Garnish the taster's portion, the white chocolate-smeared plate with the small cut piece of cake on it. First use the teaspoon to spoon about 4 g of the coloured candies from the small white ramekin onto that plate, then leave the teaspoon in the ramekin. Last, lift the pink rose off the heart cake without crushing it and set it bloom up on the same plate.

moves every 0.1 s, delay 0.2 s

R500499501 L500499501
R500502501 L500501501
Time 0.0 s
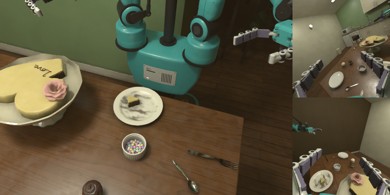C550 R431597427561507421421511440116e486554502 L569596369409507460463524590116e567554472

R500509501e499509500 L500508501e501509499
R501517501e500518500 L500517501e500518499
R501523501e500525500 L501524501e500525499
R501523501e501526500 L501524501e500526500
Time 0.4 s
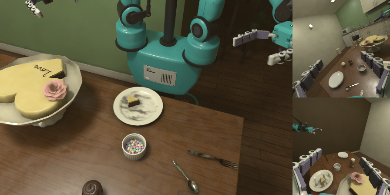C550 R431599427561507421421511440116e486555502 L569598369409507460463524590116e567555471

R500519501e501524500 L501519502e499523501
R500511501e501515500 L500511502
hold
hold
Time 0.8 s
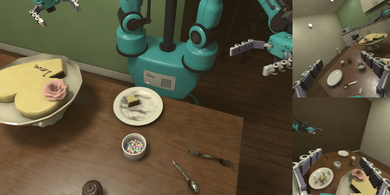C550 R431607427561507421421511440116e486563502 L569606369409507460463524590116e567563471

hold
L496507498496502491500
L492515495492504481500
L486523492486509470500
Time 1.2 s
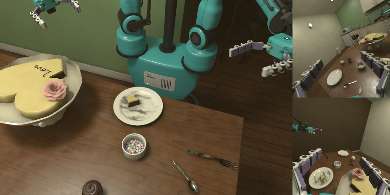C550 R431608427561507421421511440116e486565502 L569607369409507460463525590116e567565472

L483528491482514462500
L482530490479520459500
L482530491478525459500
L483528491479529461500
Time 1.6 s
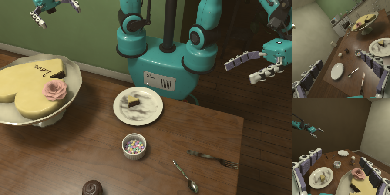C550 R431608427561507421421511440116e486565502 L564616366412534468487549586116e566565473

L485526491479532462500
L485524492480535465500
L486523492480537467500
L486523492481539469500
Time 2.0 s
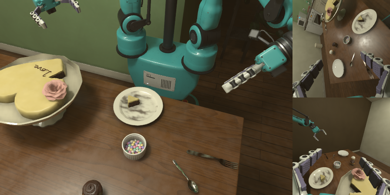C550 R431608427561507421421511440116e486565502 L558626362427567484542562566116e567565471

L487522492482540470487
L487521492483542472500
L487521491483543473477
L487522491484544474500
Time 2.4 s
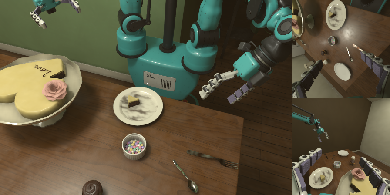C550 R431608427561507421421511440116e486565502 L553635359452588496585547522116e568565467

L488522491485544474476
L488522491487544474500
L488522492488544474489
L487522491489545475500
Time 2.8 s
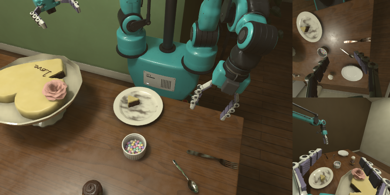C550 R431608427561507421421511440116e486565502 L549643355481598497593517466083e567565464

L487524491490545474489
L487525490490545474500
L487526490491545473489
L488526490492545472500
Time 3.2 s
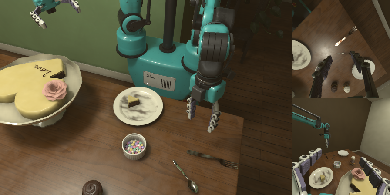C550 R431608427561507421421511440116e487565502 L544652352508599487561485423062e565566461

L487527490493544471488
L487529490494543470500
L486530490494542468489
L486532490494541467500
